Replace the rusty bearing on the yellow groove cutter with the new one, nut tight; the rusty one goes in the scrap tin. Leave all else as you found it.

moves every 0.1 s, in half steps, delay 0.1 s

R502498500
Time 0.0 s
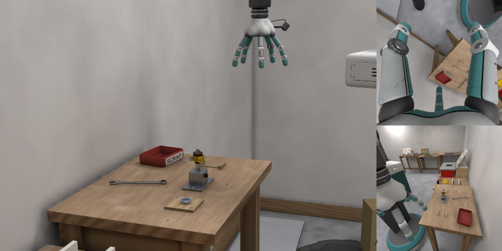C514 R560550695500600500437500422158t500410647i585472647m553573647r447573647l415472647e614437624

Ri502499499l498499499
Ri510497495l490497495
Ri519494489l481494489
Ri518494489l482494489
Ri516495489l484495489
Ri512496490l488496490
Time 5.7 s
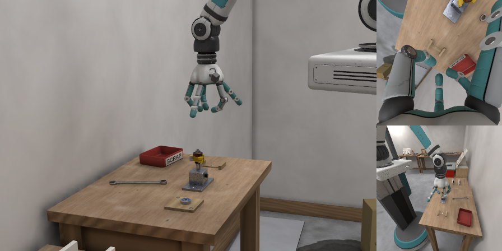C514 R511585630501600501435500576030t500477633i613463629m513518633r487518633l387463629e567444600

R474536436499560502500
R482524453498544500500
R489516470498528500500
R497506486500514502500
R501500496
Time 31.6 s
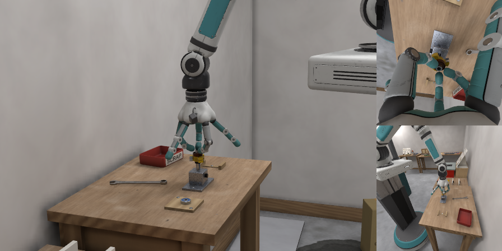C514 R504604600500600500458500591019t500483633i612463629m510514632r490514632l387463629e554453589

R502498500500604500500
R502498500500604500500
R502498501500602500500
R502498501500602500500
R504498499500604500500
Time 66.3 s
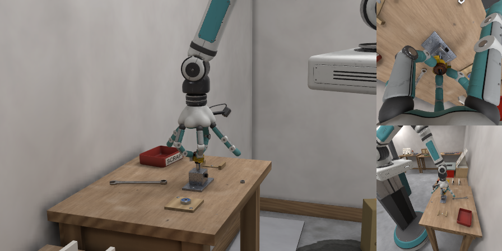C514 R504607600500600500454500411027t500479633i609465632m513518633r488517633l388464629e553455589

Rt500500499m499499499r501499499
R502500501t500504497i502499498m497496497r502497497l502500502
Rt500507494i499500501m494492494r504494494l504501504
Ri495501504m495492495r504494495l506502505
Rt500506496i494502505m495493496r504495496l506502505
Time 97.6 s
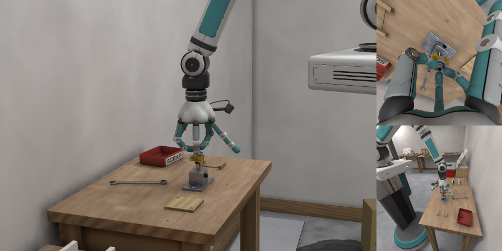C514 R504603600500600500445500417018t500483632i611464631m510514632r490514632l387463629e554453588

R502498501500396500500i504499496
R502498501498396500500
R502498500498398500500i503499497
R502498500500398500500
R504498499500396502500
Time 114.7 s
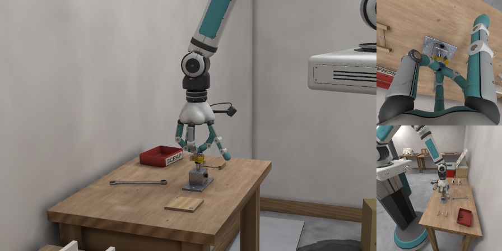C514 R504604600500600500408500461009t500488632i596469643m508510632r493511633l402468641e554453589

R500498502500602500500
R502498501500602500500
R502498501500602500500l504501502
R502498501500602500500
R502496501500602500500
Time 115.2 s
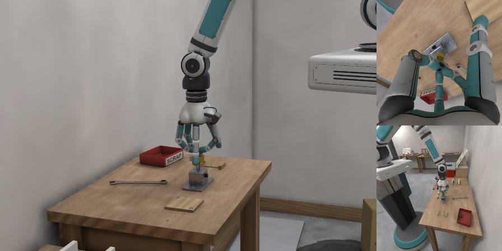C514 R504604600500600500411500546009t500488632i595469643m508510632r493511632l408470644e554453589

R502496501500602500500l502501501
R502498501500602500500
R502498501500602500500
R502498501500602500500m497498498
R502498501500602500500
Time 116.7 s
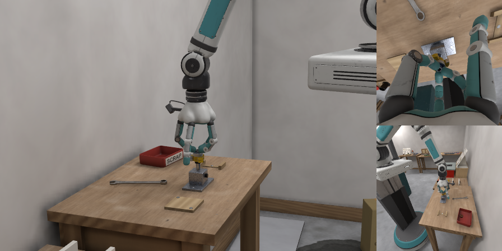C514 R504604600500600500600500498009t500488632i595469643m507510632r492510633l410471645e554453589

Rr502494496
R502498500500498500500t500503497i503499498m500499500r502496497
R502498501500492500500t500501500i501500500m500499500r500499500l499500500
R504498501500476500500t500499500m500500499r500501500
R504498499500440500500
R502500500500410500500t500499500m501501500r499501500
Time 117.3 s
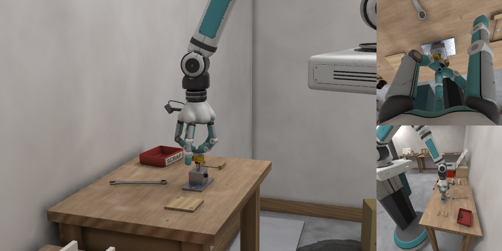C514 R504604600500600500599500513010t500487633i595469643m507510632r491511633l410471645e554453588

R502500501500400500500t500498500i499500500m501501500r499501500
R502498501498398500500t500495500i503499498m503503500r498503500l496499498
R504498499498398500500t500496500i502499499m503503500r498503499
R504498499500398500500i503499498m502502500l494498497
R502498501500398500500i509497493r500501500l488496492
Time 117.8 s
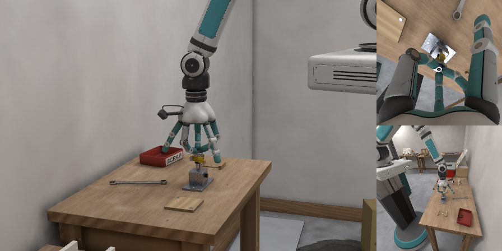C514 R504604600500600500546500589018t500483632i598468642m510513632r489514632l407470644e554453588

R502498501500398500500i508497494l487496492
R502498501498398500500i510497492l486495490
R502498500498398500500i509497492m500501501l490496492
R504498499500398502500i507498494l494498494
R504498499500398502500i505498495l496499496
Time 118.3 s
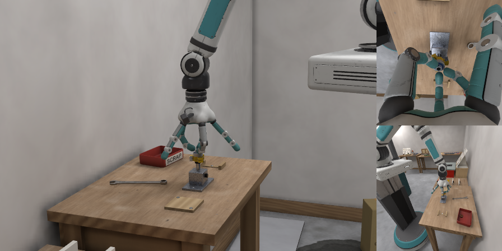C514 R504604600500600500452500588019t500482632i609465633m510514632r490514633l390464632e554453589

R502498501500398500500
R500498502500398500500
R502498500500398500500i501500499
R504498499500398500500
R504498499500398500500
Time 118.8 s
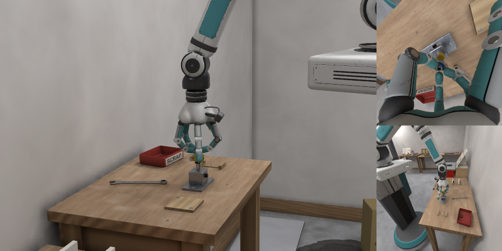C514 R504604600500600500402500518019t500482632i612463629m510514633r490514633l388464629e554453589

R502498501500398500500
R502498501500398500500
R502498501500398500500
R504498499500398500500
R504498499500398500500
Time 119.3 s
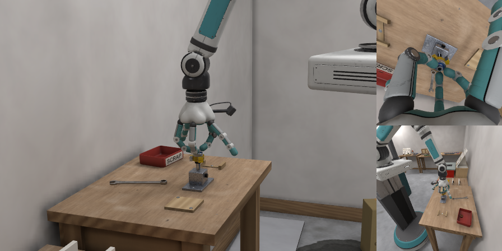C514 R504604600500600500437500422019t500482632i612464629m510514633r490514633l388464629e554453589

R502496500500398500500
R502496501500398500500
R502498501500406500500
R504498499500442500500
R504498499500480500500
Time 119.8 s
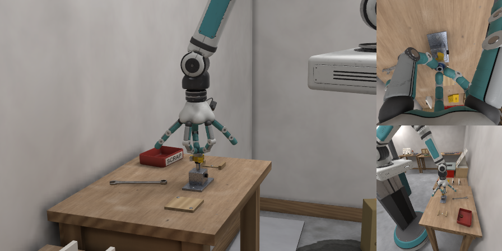C514 R504604600500600500518500402019t500482632i612464629m510514633r490514633l388464629e554453589

hold
hold
R502498501499512502500t500502500m499498500r501499500
R502498501499528502500t500505500m497496500r503496500
R502498501500558500500
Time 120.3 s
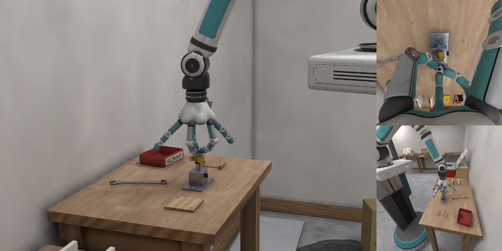C514 R504604600500600500524500403019t500483632i612464629m510514633r490514633l388464629e554453589

R502498500500586500500t500505500m497495500r503496500
R502498500500598500500t500505500m500499499r500499499
R502498501500602500500t500501500m499499499r501499499
R502500501500602500500t500503497i499500501m497497497r502497498l502500502
R502500500500600500500t500505495i497501503m495495495r503496497l505501504
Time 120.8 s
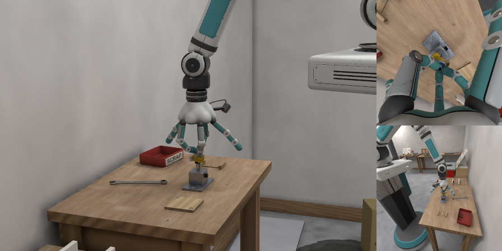C514 R504604600500600500440500420011t500488633i612464629m509511633r492511632l388464629e554453589

R502498500500600500500t500506494i494502505m495494494r503495496l506502505
R502498500500602500500t500506495i494502505m495495496r503496497l506502505
R502498500500602500500t500507495i494502505m495495496l506502505
R502498500500602500500i494502505l506502505
R502498500500602500500i494502504l506502504
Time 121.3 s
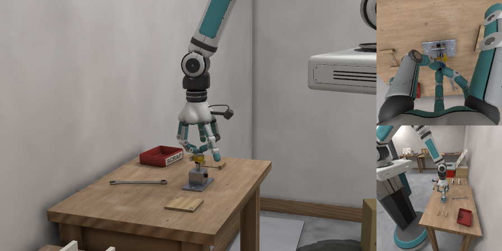C514 R504604600500600500400500504009t500488633i606466635m508510633r493510632l395466636e554453589

R502498500500602500500t500507494i494502504l506502504
R500498500500602500500i493502504l506502504
R500498500500600500500i493502504l507502504
R500498502500600502500i494502504l507502504
R500498502500602502500i495502503
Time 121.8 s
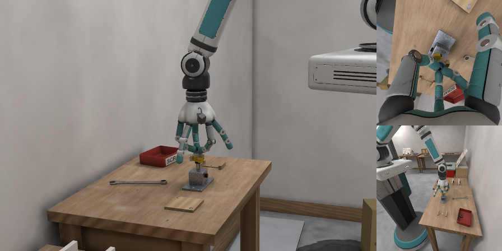C514 R504604600500600500447500585009t500488633i596469641m507510633r492509632l405469642e554453589

R500498502500602500500i495502503l505502502
R500498502500602500500i495501503
R500498502500602500500
R502500501500600500500
R504500501500600500500
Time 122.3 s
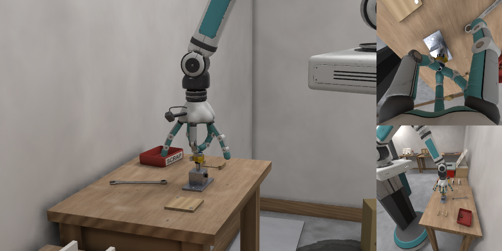C514 R504604600500600500541500591009t500488632i590471645m508509632r493512633l411471645e554453589

R504500501500602500500
R504500501500602500500r501492496
R504500499500602500500
R504500499500600500500
R504500499500566500500
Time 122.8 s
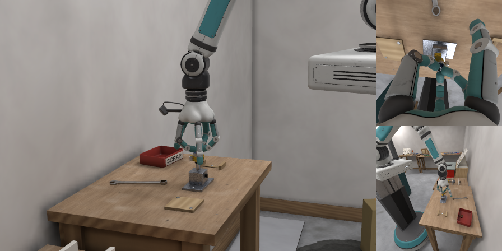C514 R504604600500600500598500518009t500488632i589471645m509508632r495513633l411471645e554453589

R503500497500526500500m494498497r499490495
hold
hold
Rt500505496m495498497r499491495
R503496497t500502498m497500499r499496498
R503484497500496500500t500499500m500501500r500501500
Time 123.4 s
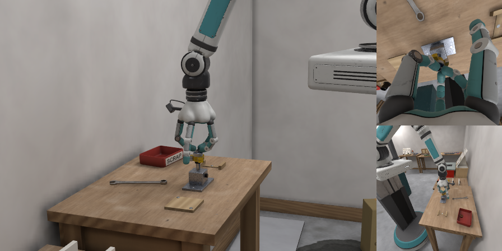C514 R504604600500600500600500497010t500489632i589471645m509508632r495514633l411471645e554453589

R505472495500494500500
R519470485500490500500t500498501i503499499m501501500r500502500l497499499
R534480477500488500500t500494501i513496492m502505500r496503500l487496493
R539490472500488500500t500491501i517495489m504508500r493504500l484495491
R537496473500490500500t500491500i516495489m504509500r493504499l485495490
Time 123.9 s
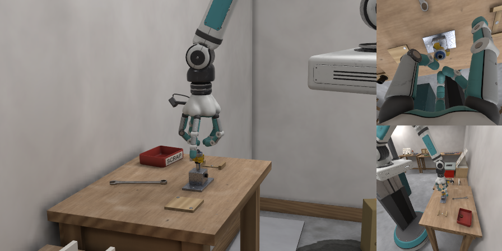C514 R509598595500600500600500506018t500483632i599468640m511512632r492516633l401468640e559447586

R525498484500494500500i512496491r495503500l488496491
Ri508498493r497502500l492497493
Rl494498495
Rt500499501i503499497
R500498500500498500500
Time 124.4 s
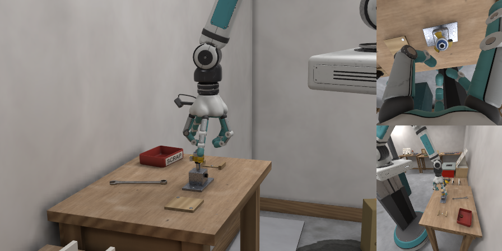C514 R512598593500600500600500509030t500478632i611464630m514518632r487519633l388464630e560446585

R486488503500488500500
R469480508500476500500
R442488516500470500500
R419504524500468500500
R408512526500466500500
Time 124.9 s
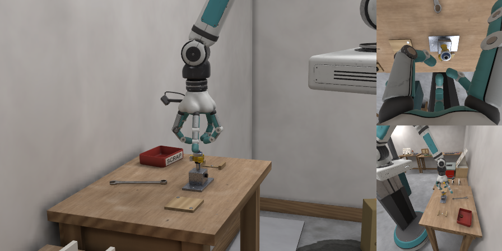C514 R499597597501600500595499530031t500477633i613463629m514518632r487519633l387463629e556450586

R405516525500462502500
R413528523500460502500
R425544520500458502500
R454566513499460502500
R483578506499464502500
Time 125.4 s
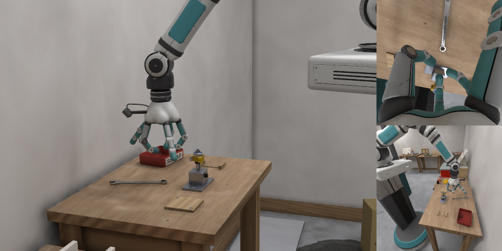C514 R477608602501600500577500564031t500477633i613463629m514518632r487519633l387463629e544469589

R500566502500474502500
R504544499500482502500
R504522499
hold
hold
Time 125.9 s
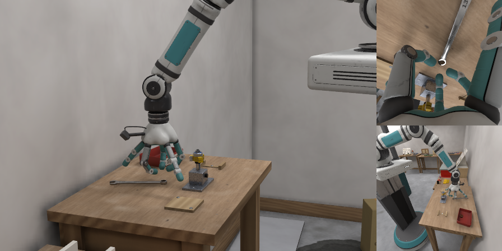C514 R477619602500600500567500574031t500477633i613463629m514518632r487519633l387463629e541478590

hold
R508516508
R514534515500498500500
R511538512
R505532505
R504524501
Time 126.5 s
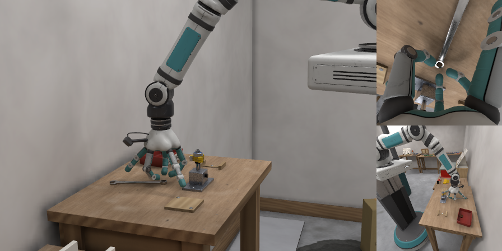C514 R478625605500600500566500575031t500477633i613463629m514518632r487519633l387463629e540482591

R502514500
hold
hold
hold
Rt500502500m499499500r501498500
Rt500505500m497496500r503496500
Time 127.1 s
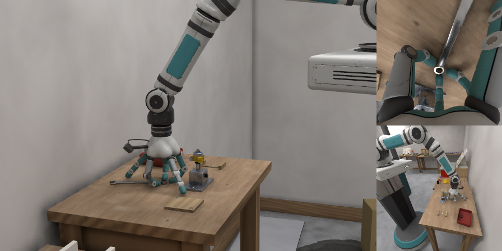C514 R478629605500600500566500575030t500477633i613463629m514518632r487519633l387463629e539485591

Rt500505500r503496500
Rt500505500m497496500r503496500
Rt500505500m497496500r503495500
Rt500505500m497496500
Rt500500499m498498500r500500499
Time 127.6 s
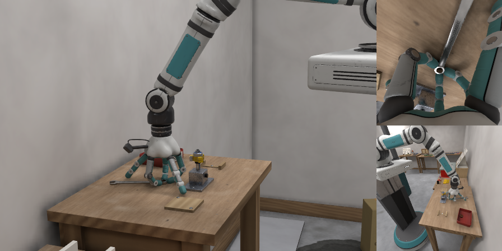C514 R478629605500600500566500575018t500484634i613463629m510513633r490514634l387463629e539485591

Rt500506495i498501502m496496496r504495495l501500501
Rt500513489i495502505m493491490r507490490l504501504
Rt500514489i494502505m493490490r508489490l507502506
Rt500511491i494502505m494492492r507490492l507503506
Rt500511492i494502505l506502505
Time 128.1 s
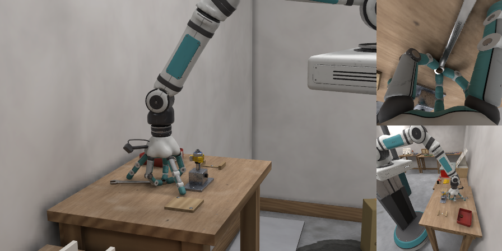C514 R478629605500600500566500575016t500485632i608465633m509513632r491513632l393465634e539485591

Ri494502505l506502505
Ri494502505l506502505
R504500501
Rt500513489i494502505m493490491r508488490l506502504
Rt500515488m492488490r509487489
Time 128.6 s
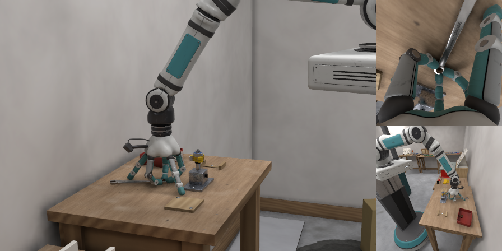C514 R478629604500600499566500575016t500485632i606466635m509513632r491513632l395466637e539485591

Rt500516487m492488489r509486488
Rl506502504
Ri494502504l506502504
hold
hold
Ri505498496l493498494
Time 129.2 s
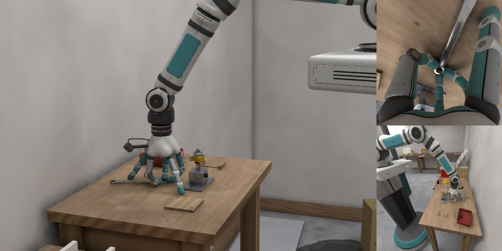C514 R478629605500600499566501575015t500485632i605466636m509513632r490513632l397466637e539485591

Ri507498494l488496490
Ri508498493l487496488
Ri507498493l490497491
Ri503499497l499500499
R502498500i499500501l503501503
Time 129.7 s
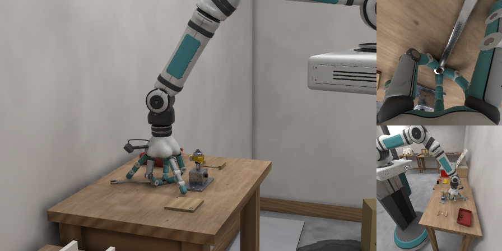C514 R479629605500600500566500575015t500485632i613464629m509513632r490513632l384462626e539485591

Ri497501504l505501505
hold
hold
R502484500
R502466501
